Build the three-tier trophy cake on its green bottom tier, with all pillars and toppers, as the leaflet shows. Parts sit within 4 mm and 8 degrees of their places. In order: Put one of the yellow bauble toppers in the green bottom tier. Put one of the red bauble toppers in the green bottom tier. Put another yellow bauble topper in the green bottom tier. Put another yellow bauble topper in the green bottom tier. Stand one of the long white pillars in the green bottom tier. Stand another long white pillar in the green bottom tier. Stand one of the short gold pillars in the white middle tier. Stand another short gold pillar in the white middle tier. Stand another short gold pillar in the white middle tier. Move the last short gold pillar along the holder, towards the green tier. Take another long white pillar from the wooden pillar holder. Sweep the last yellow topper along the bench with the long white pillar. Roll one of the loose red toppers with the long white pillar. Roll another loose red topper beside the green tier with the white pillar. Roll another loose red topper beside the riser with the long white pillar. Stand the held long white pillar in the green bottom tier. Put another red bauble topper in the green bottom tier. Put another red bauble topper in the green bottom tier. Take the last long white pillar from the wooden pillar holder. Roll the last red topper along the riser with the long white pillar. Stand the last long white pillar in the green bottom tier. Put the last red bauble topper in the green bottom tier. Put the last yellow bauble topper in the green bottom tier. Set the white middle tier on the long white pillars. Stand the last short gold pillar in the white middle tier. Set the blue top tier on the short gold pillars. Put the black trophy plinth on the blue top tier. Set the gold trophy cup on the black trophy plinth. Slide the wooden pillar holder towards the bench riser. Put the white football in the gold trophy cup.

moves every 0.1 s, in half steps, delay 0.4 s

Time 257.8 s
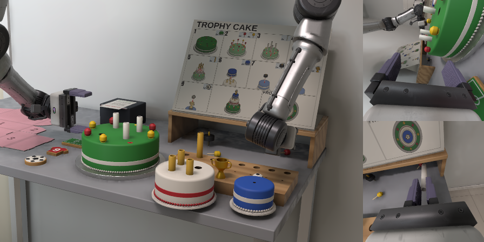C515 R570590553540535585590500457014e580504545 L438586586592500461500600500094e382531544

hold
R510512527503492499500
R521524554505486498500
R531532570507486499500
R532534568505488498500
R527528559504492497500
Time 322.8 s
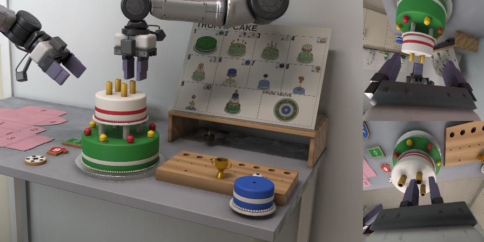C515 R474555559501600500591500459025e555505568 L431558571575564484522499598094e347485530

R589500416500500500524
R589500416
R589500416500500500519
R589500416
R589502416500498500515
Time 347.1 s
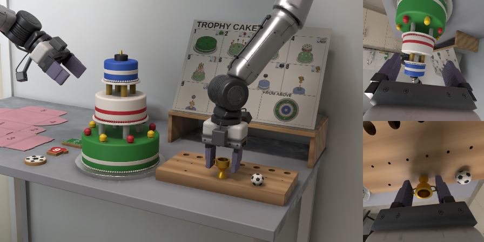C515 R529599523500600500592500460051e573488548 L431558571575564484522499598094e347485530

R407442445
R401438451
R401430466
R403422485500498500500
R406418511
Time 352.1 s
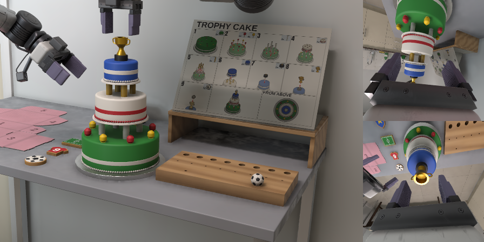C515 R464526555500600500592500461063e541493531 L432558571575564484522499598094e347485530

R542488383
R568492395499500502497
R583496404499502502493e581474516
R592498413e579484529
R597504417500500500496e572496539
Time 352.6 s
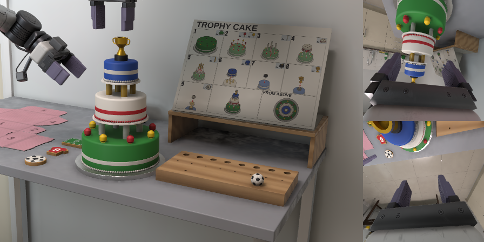C515 R464522526501600500592499461060e545480518 L431558570575564484522500598094e347485530

R599516421e564494537
R595534434e555498539
R583566460e541510544
R567596490e529522547
R550614515e515532547
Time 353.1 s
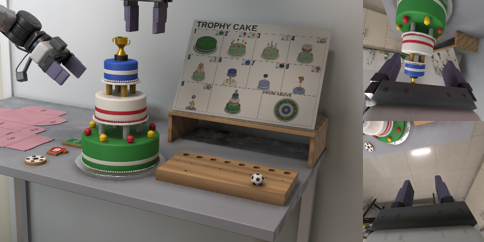C515 R486521500500600500592500460049e565473521 L432558570575564484522499598094e347485530

R537618529e505536546
R530620534e497538543
R529620536e492538540
R530620534500502500500
R532618535
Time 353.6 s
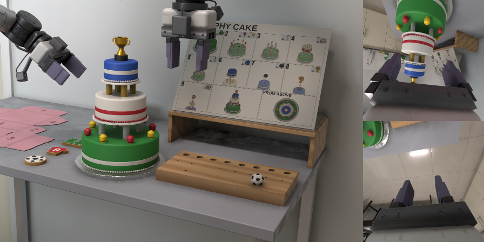C515 R506540492500600500592500461049e575476533 L432558570575564484522499598094e347485530

R531618532
R531618532
R528610531
R526600530
R521574521
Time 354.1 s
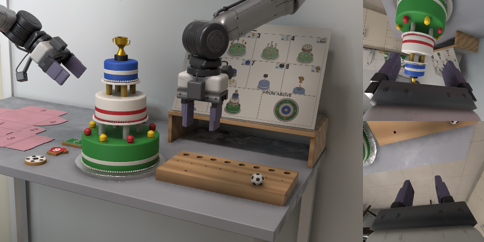C515 R515572501500600500592500460049e572486543 L432558570575564484522499598094e347485530

R514546513
R506522505
hold
hold
hold
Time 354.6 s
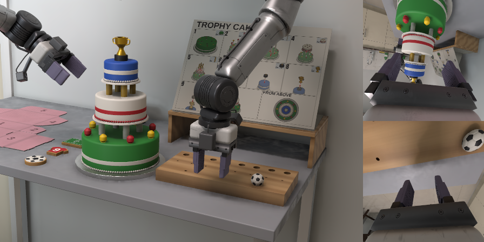C515 R522600509500600500592500460049e563495548 L432558571575564484522499598094e347485530

R502520501
R502538501
R501536507
R505520513
R511508519
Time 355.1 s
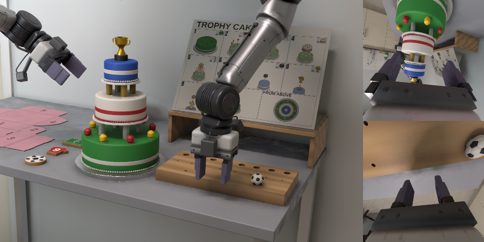C515 R523603509500600500592500460049e561496548 L432558571575564484522499598094e347485530

R513504524
R513500528
R518502542
R521502545
R520502543
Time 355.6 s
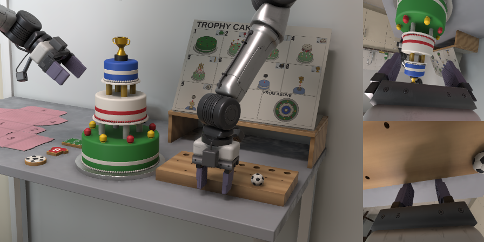C515 R524609512500600500591500460049e557498549 L432558570575564484522499598094e347485530

R518502542
R520502543
R521502541
R520502543e519500531
R517502539
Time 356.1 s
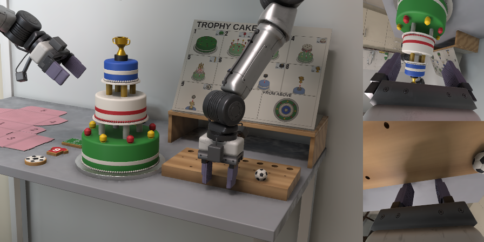C515 R527609521500600500592500460049e563498555 L431558570575564484522500598094e347485530

R515502534
R510502520
hold
R505502509
hold
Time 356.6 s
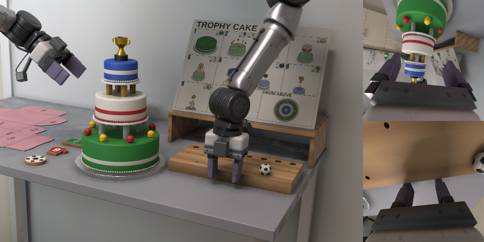C515 R531609529500600500591500460049e568497561 L432558570575564484522499598094e347485530

R504498506
R501480498
R499460488
R510446485
R525446490500500500496
R548462501
R568482506500500500494
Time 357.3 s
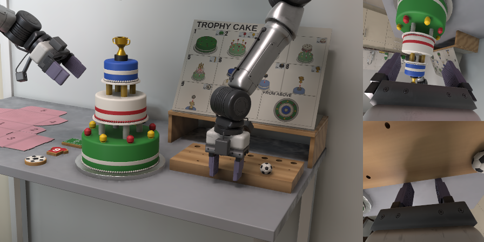C515 R532608530500600500592500460049e570496562 L431558570575564484522499598094e347485530

R583494511
R588498511
R571500509
R545500504
R520500500
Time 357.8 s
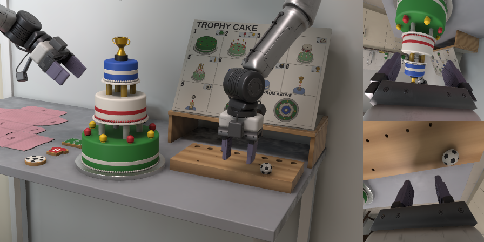C515 R541597529500600500592500460049e581488564 L432558570575564484522499598094e347485530

hold
R502500501
hold
hold
hold
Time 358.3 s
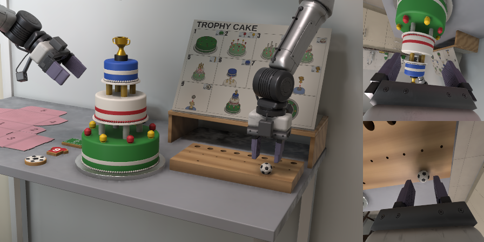C515 R556596531500600500592500460043e587483566 L432558570575564484522499598094e347485530

R499520502
R500538504
R498542504
R499532502
R500516500
hold
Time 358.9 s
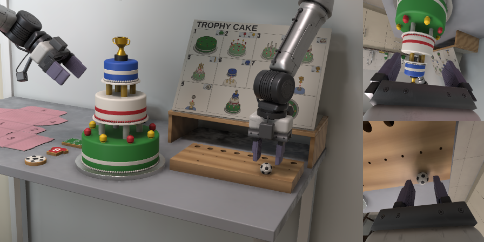C515 R557599531500600500592500460043e587484566 L432558570575564484522499598094e347485530

hold
R500500500500500500497
hold
R500500500500500500496
hold
R500500500500500500497
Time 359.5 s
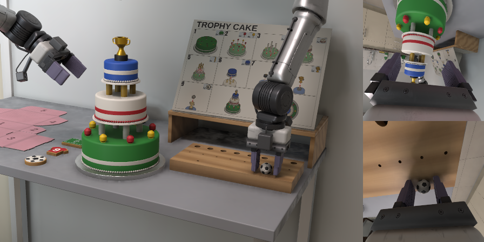C515 R557605532500600500592500460043e582488564 L432558570575564484522499598094e347485530

hold
R500500500500500500497
hold
R500500500500500500497
hold
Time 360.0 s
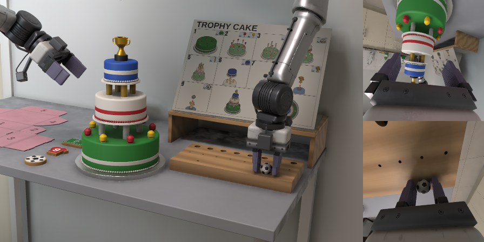C515 R557605532500600500592500460036e582488564 L432558571575564484522499598094e347485530

R500500500500500500497
hold
hold
hold
R498500499500500500497
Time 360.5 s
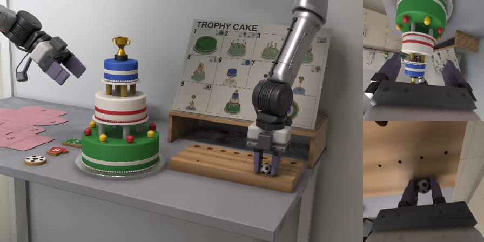C515 R557605532500600500592500460029e582488564 L432558570575564484522499598094e347485530

R498500499500500500496
R500500500500500500508
hold
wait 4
R501474498
R499446497e536472517
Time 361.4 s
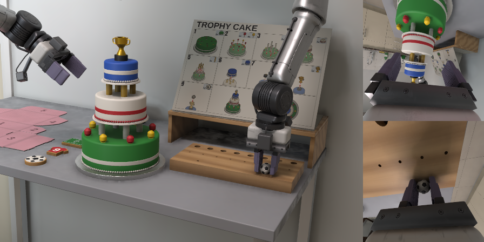C515 R557605532500600500592500460028e582488564 L432558570575564484522499598094e347485530

R492420494
R479406492
R471390486
R467378485
R467374485
R467374485
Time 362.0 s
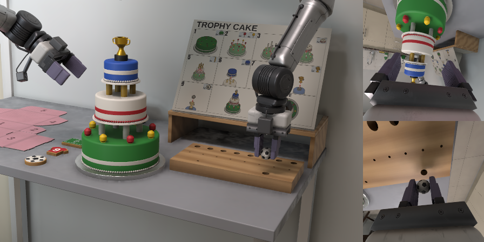C515 R555592531500600500592500460028e588483567 L432558571575564484522499598094e347485530

R467374485
R467374485e523462498
R466374484
R460376486
R446386492
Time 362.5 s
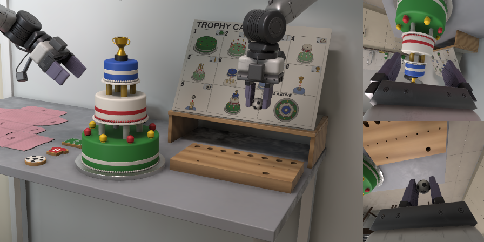C515 R547560527500600500592500460028e599469569 L432558571575564484522499598094e347485530

R426400503
R399432516
R383462527
R373486535500498500500
R371496539
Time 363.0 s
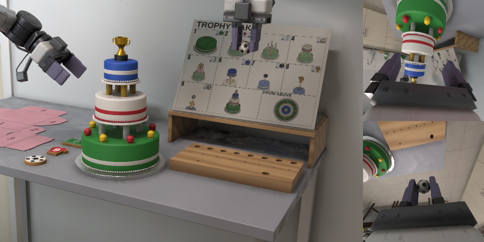C515 R535528524500600500592500460028e604460565 L432558570575564484522499598094e347485530

R373500539e391586446
R376500538
R375500540502500501500e375564452
R376500543e372532429
R388500560e378514427
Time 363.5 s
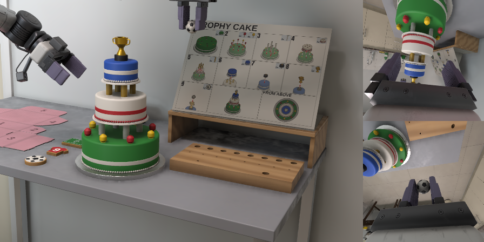C515 R504520531500600499592499461028e587475548 L432558570575564484522500598094e347485530

R406500577e382504435
R433502586e402506460
R456506579e425506480
R479516554e455500488
R491524529e480498495
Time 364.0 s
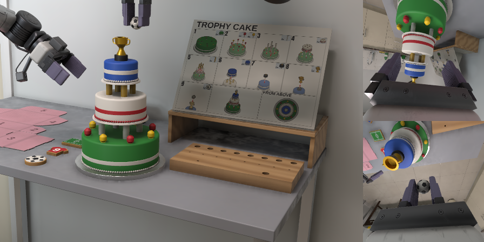C515 R472521544500600500592500461028e555488532 L432558570575564484522500598094e347485530

R498520508e497500501
hold
R501502498500498500500
R501500498
hold
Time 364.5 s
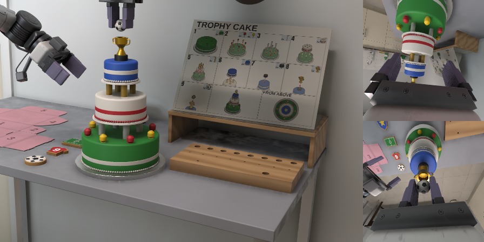C515 R464524559500600500592500461028e537489525 L432558570575564484522500598094e347485530

hold
R502510501
R502520501
R502520501
R500514500500500500512
hold
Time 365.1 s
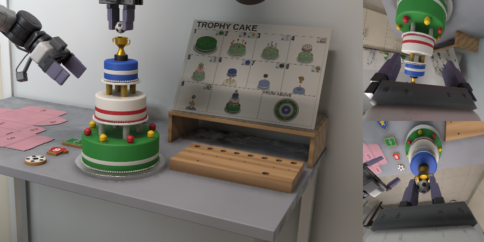C515 R464525559500600500592500461028e537490526 L432558571575564484522499598094e347485530

hold
hold
hold
hold
R500480500 L472500509
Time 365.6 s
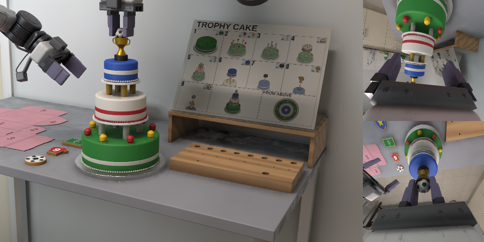C515 R464529559500600500592500462033e539490527 L432558571575564484522499598094e347485530

R500460500500500500505 L445500518
R492460489 L439500522
R488476474500500500518 L455500516
R482488449 L477500507
R471496431500500500533 L492500503
R462500411
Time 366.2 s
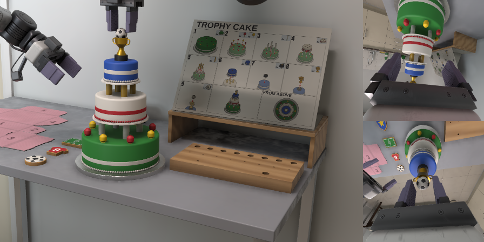C515 R464524559500600500592500461040e538490526 L426558572575564484522500598094e344482531

R458500403500500500529
R459500405
R462500416500500500516
R474500439
R483500461
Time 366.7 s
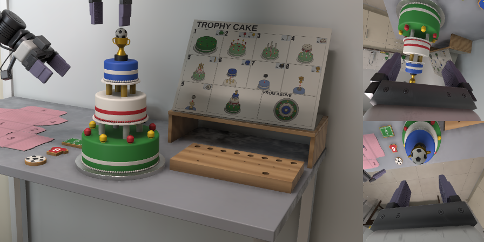C515 R458521545500600500592500461069e535485520 L420558575575564484522499598094e342480531

R493500481
hold
hold
hold
hold
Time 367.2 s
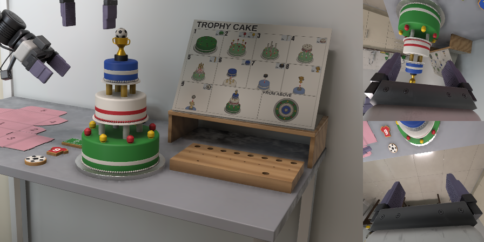C515 R450521525501600501592500461094e530479514 L420558574575564484522500598094e342480531

hold
hold
hold
hold
hold
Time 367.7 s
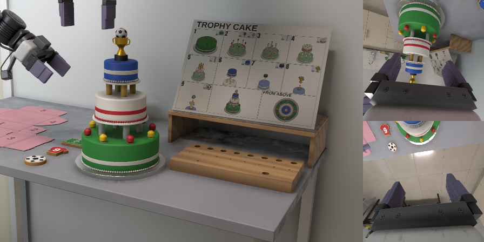C515 R449521525500600500592500461094e530479514 L420558574575564484522499598094e342480531

hold
hold
hold
hold
hold
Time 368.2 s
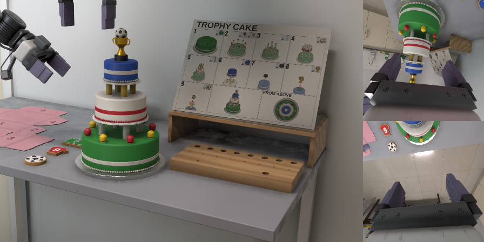C515 R449521525500600500592500461094e530479514 L420558574575564484522499598094e342480531

done
